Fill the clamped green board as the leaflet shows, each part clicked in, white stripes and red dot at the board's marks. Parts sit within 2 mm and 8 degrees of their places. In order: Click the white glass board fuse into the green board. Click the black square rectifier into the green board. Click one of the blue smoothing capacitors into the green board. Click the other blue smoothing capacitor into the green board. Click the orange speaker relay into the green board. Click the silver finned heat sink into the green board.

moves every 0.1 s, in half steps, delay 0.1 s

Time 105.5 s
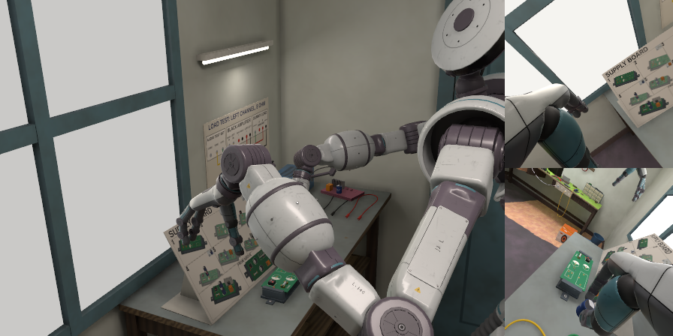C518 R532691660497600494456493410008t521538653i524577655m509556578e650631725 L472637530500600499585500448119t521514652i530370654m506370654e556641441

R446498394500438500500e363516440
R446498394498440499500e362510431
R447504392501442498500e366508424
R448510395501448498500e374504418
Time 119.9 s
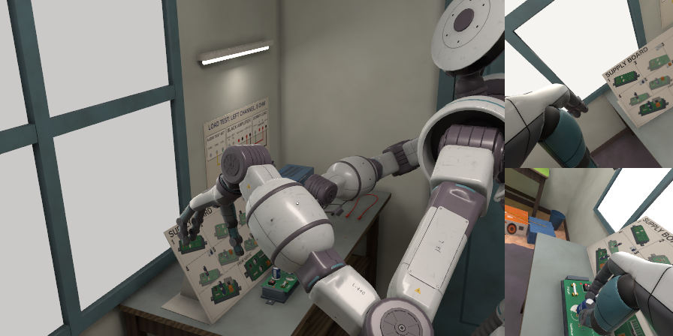C518 R524700617494600497414493450008t523539653i524577655m509556578e633647711 L472637530500600500585500448119t521514652i530370654m506370654e556641441

R502502499500504500500
R504504495500508500500
R504508495
R501508498502502501500
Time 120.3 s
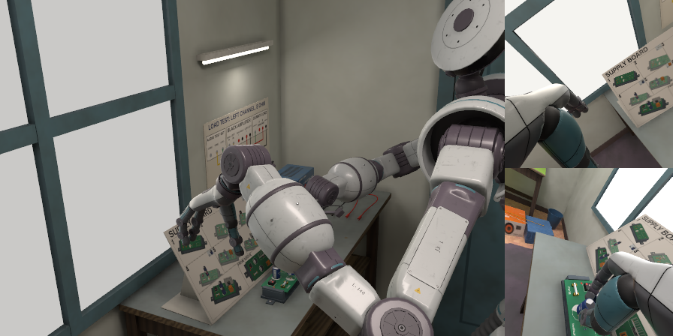C518 R525701617494600497412493452008t523539653i524577655m509556578e633648710 L472637530500600500585500448119t521514652i530370654m506370654e556641441

R500510500
R500510500
R500510500
R500512500
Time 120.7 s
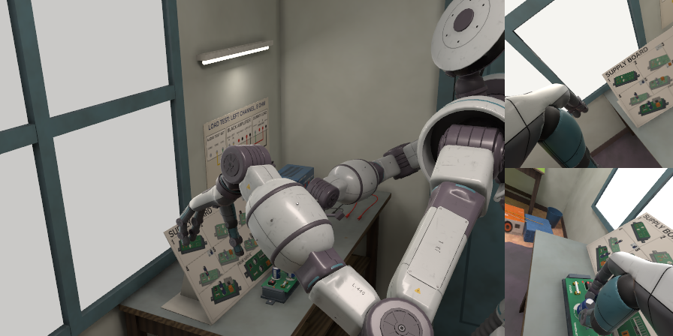C518 R525703617494600497412493453008t523539653i524577655m509556578e633649709 L472637530500600500585500448119t521514652i530370654m506370654e556641441

R502514499
R502516501
R500520500
R499524502
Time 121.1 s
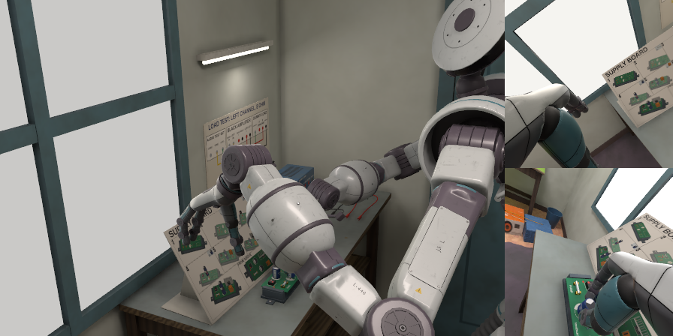C518 R525703617493600497412493453008t523539653i524577654m509556578e634650709 L472637530500600500585500448119t521514652i530370654m506370654e556641441

Rt501522492
R501518502
hold
hold
R502506501t501516496i502483495
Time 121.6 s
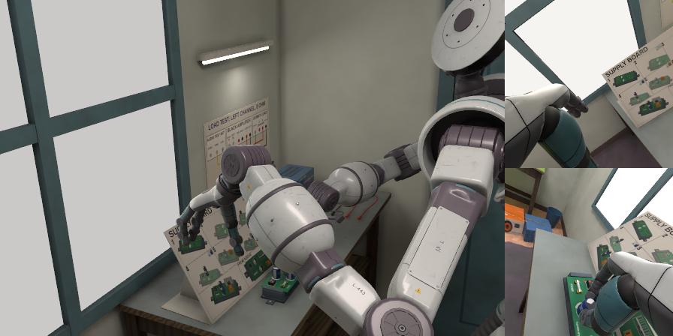C518 R525705617493600497412493453007t522539652i524577654m509556578e634650709 L472637530500600500585500448119t521514652i530370654m506370654e556641441

R502502501t501505499i501494499
R499500502t500499500i501500500
Ri501500500
Rt500499500i500500499
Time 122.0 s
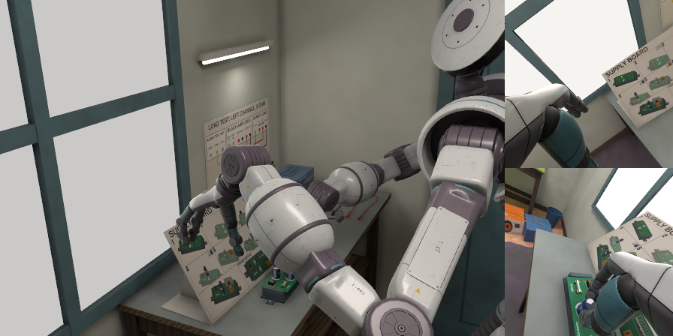C518 R525705617494600497412493453010t522537653i524579655m509556578e634650709 L472637530500600500585500448119t521514652i530370654m506370654e556641441

R502498501i499500500
R502480501t500497500i499502500
R502458507t500496500i499503500e496474513
R508442536500504500500i500503499e512460531
R519444568500506500500m500499504
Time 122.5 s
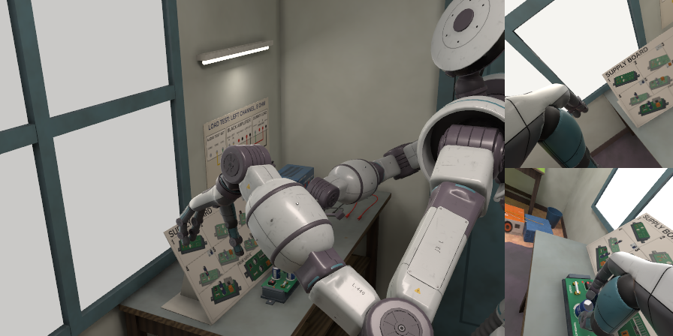C518 R525699618494600498412493453015t522534653i523582655m509556578e634646712 L472637530500600500585500448119t521514652i530370654m506370654e556641441

R529464597498512499500t500499500m500499507
R532478610498516499500t500498500m500500507
R533492614501520498500i499501501m500500508
R533496614501520498500m500500507e581466535
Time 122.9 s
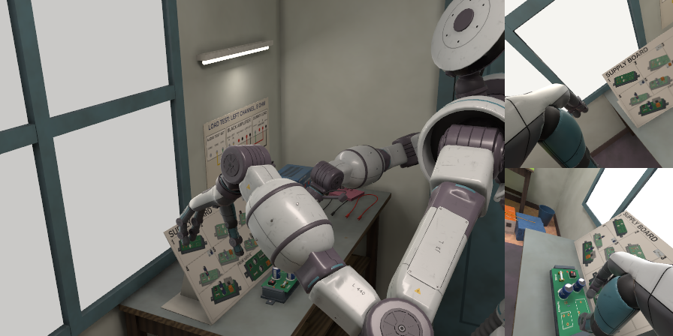C518 R530693634494600497409493459017t522533653i523584654m509555585e645641719 L472637530500600500585500448119t521514652i530370654m506370654e556641441

R533502614500522500500m500500503e583464531
R533500614500522500500m499500502
R533502612500522500500m499500502
R533502614500522500500
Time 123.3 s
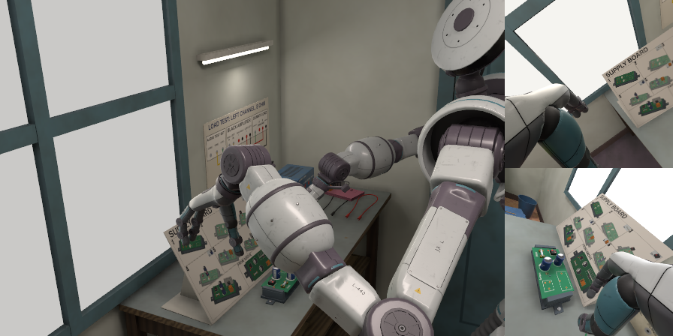C518 R536692657493600498404493473018t522531653i522585655m509555591e661634725 L472637530500600500585500448119t521514652i530370654m506370654e556641441

R532502616500522500500
R534502615501522498500m500500501e567464514
R533498612500522500500e563462513
R533500612502522501500e560464510
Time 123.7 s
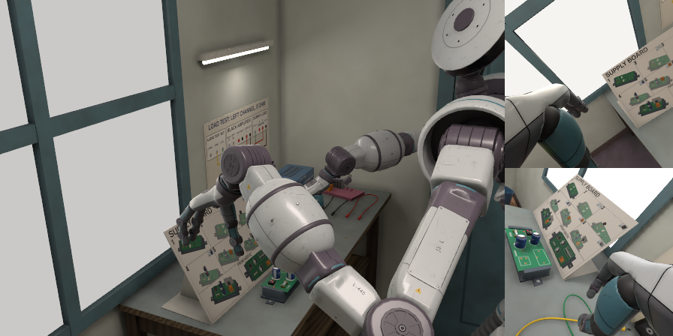C518 R543692682494600499401494490018t522531653i522585655m508555593e679626729 L472637530500600500585500448119t521514652i530370654m506370654e556641441

R534502615502522501500
R534500615500522500500
R533500614500524500500
R533502612500522500500
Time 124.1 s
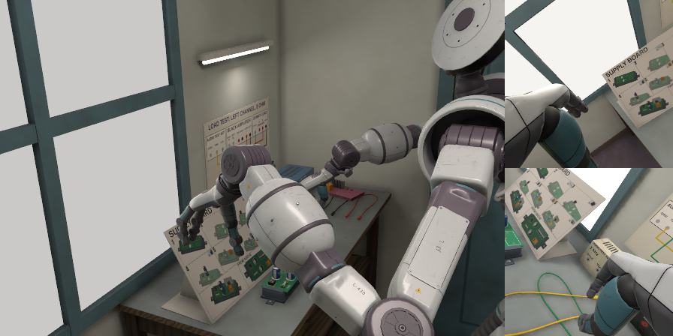C518 R549692705493600500400493505018t522531653i522585655m508555593e690620730 L472637530500600500585500448119t521514652i530370654m506370654e556641441

R533502612500522500500
R533500614502522501500e532472503
R533500612502522499500
R533500612501522498500
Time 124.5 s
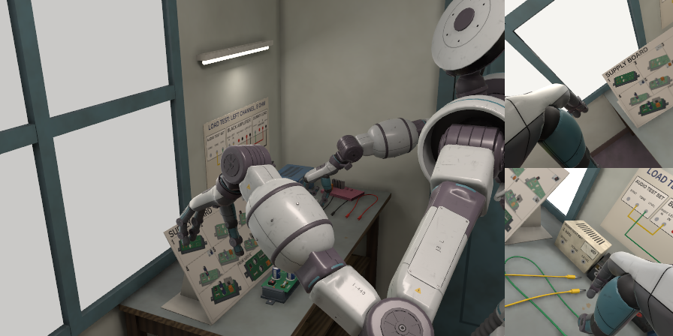C518 R555692725493600501402493519018t522531653i522585655m508555593e695616730 L472637530500600500585500448119t521514652i530370654m506370654e556641441

R533498612500522500500
R535500613500524500500
R535502613502524501500
R533500614502522501500
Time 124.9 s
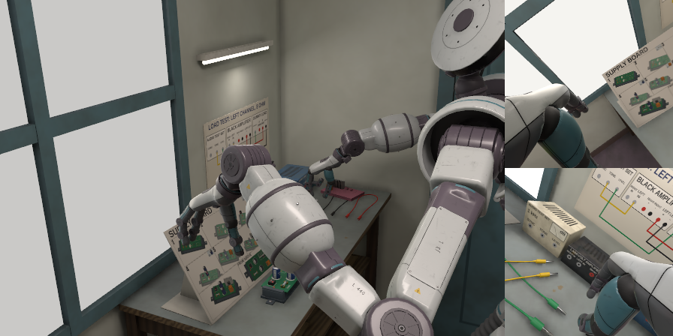C518 R562692751494600502407494536018t522531653i522585655m508555593e700613730 L472637530500600500585500448119t521514652i530370654m506370654e556641441

R533500614502522501500e504488501
R533500612500522500500e499488502
R533500612500522500500
R533500612502522501500
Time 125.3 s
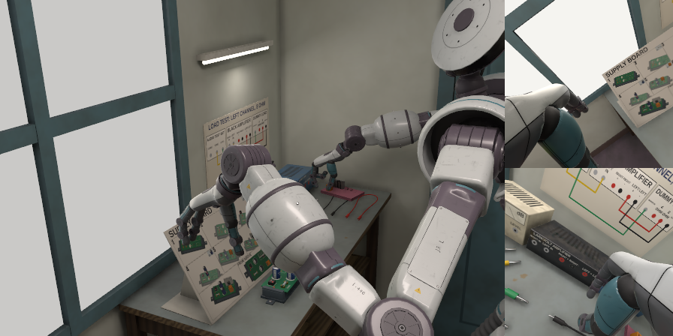C518 R568692771494600502412494548018t522531653i522585655m508555593e701611731 L472637530500600500585500448119t521514652i530370654m506370654e556641441

R531500612502522499500
R531500612502522499500
R531504612502522501500
R534506610502522501500e474506505
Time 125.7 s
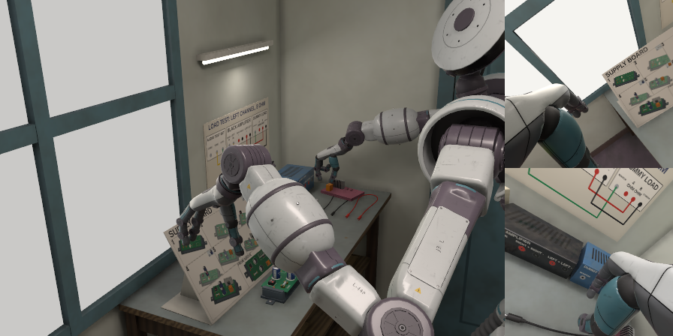C518 R574692793495600503421494560018t522531653i522585655m508555593e698612731 L472637530500600500585500448119t521514652i530370654m506370654e556641441

R531514605502516501500
R527524598502512499500
R519540568
R511548539
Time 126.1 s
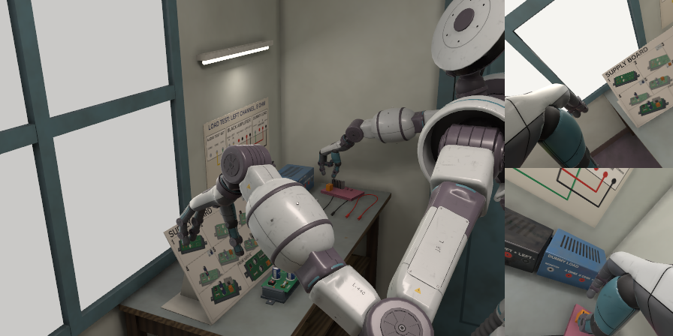C518 R581696817495600503429494570018t522531653i522585655m508555593e689616731 L472637530500600500585500448119t521514652i530370654m506370654e556641441

R504536514
hold
hold
hold
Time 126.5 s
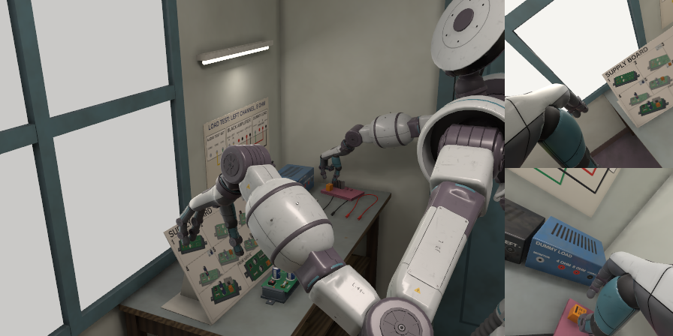C518 R581701820495600504429494570018t522531653i522585655m508555593e688618731 L472637530500600500585500448119t521514652i530370654m506370654e556641441

hold
R499522498t500502501i501498500
R500540494t500502500i501495499
R500548494t500500501i500498499
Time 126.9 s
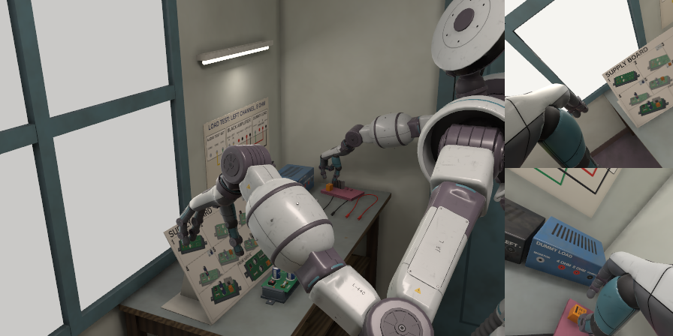C518 R581702820495600505429493570018t522532653i523585655m508555593e687618731 L472637530500600500585500448119t521514652i530370654m506370654e556641441

R501538498t500501500
R500522500i499501500
hold
hold
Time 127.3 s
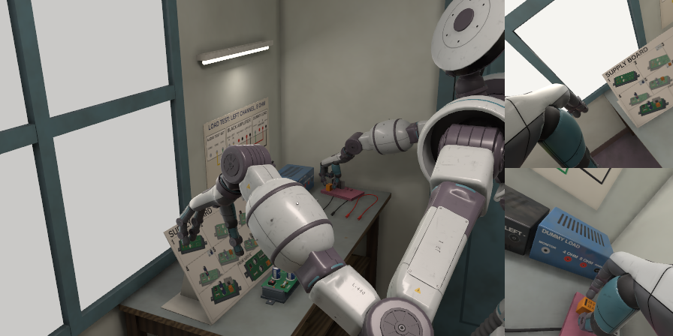C518 R581710819495600504429494570015t522533653i523582654m508555593e685622730 L472637530500600500585500448119t521514652i530370654m506370654e556641441

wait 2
Rt499503500i500498500
Rt499505500i500497501
Rt500505500
Rt500505500i500495500
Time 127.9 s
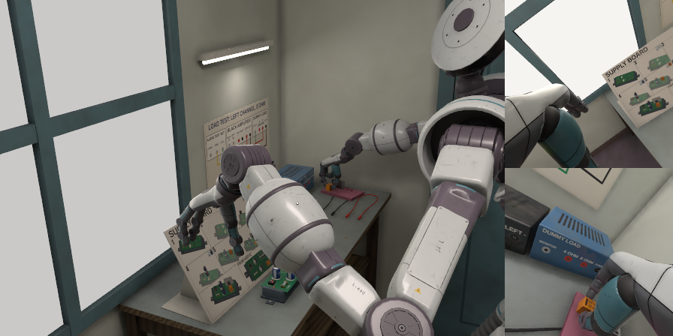C518 R581710819495600505429494570012t521536653i523581655m508555593e685622730 L472637530500600500585500448119t521514652i530370654m506370654e556641441

Rt500504500i501493500
Rt500504500i501493500
Rt501507498i502492498m500500499
Rt502516495i503484494m500499496
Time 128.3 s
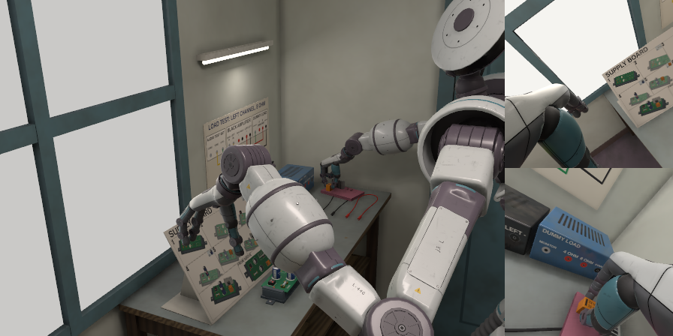C518 R581710819495600505429493570006t521539654i523577656m508555593e685622730 L472637530500600500585500448119t521514652i530370654m506370654e556641441

Rt503524491i504478491
Rm500500496
R500488500t503524492i503477492m500500496
R500466500i503476491m500500496
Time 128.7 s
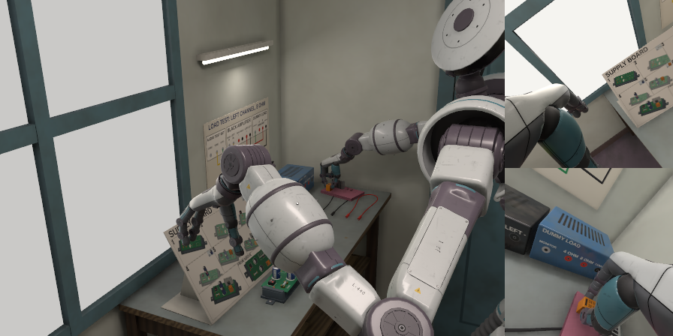C518 R581710819495600505429494570004t521541653i525576655m508554589e685622730 L472637530500600500585500448119t521514652i530370654m506370654e556641441

R497436495m501500496e523466507
R496412486e531454509
R490410464m500500496
R481428432499498502500
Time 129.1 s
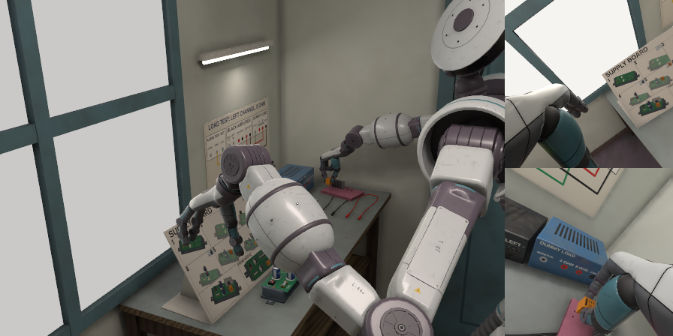C518 R581697818495600505429493570004t521541653i525576655m509554583e692614732 L472637530500600500585500448119t521514652i530370654m506370654e556641441

R472456404499496502500m500500497
R470474393500496500500t504523492m500501498
R469486388498496499500
R467496386498494499500
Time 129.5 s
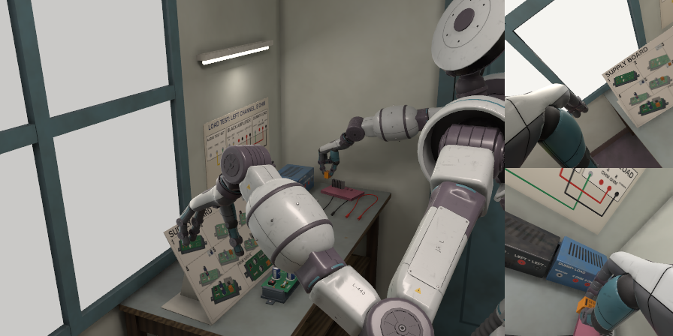C518 R577689801495600506428492569004t521541653i525576655m509555580e698611731 L472637530500600500585500448119t521514652i530370654m506370654e556641441

R469500386498494499500e513494498
R467500386498494499500e506496500
R467500388498494499500e502500499
R467502386498494499500e498508499
